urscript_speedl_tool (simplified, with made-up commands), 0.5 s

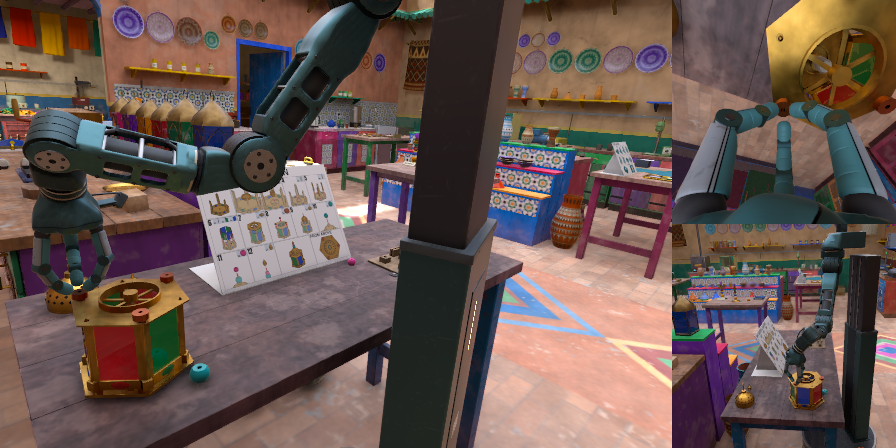R -404 300 595, 0 100 0, 57 0 -82, 17, tips 0 -17 153, 14 8 152, -15 8 152. Base. Camera 466, 2 29 96, 100 -6 0

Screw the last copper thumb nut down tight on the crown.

speedl(in_tool([-0.001, -0.001, 0.011, 0.00, -0.01, -2.00]), a=5)
rq_move(228)
set_thumb([0.000, 0.000, 0.000])
set_index([0.000, 0.000, 0.000])
set_middle([0.000, 0.000, 0.000])
set_base([0.000, 0.000, 0.000])
